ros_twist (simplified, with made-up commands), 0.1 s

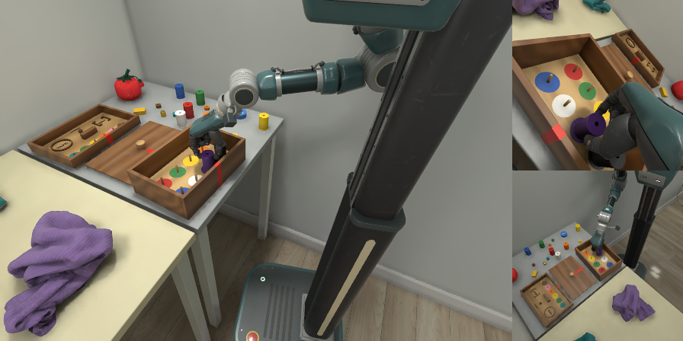R 316 -141 69, -2 1 -100, 99 10 -1, 19, tips 15 23 124, 15 67 125, 6 45 62, -10 42 56, -22 42 51. Base. Camera 86 416 550, 12 -73 -67, -98 -18 3

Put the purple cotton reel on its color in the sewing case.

twist: {linear: {x: 0.000, y: 0.000, z: 0.000}, angular: {x: 0.00, y: 0.00, z: 0.00}}
gripper: {position: 0.004}
thumb: {thumb_x: 0.000, thumb_y: 0.000, thumb_z: 0.000}
index: {index_x: 0.000, index_y: 0.000, index_z: 0.000}
middle: {middle_x: 0.000, middle_y: 0.000, middle_z: 0.000}
ring: {ring_x: 0.000, ring_y: 0.000, ring_z: 0.000}
little: {little_x: 0.000, little_y: 0.000, little_z: 0.000}
cmd_vel: {linear: {x: 0.000, y: 0.000}, angular: {z: 0.00}}
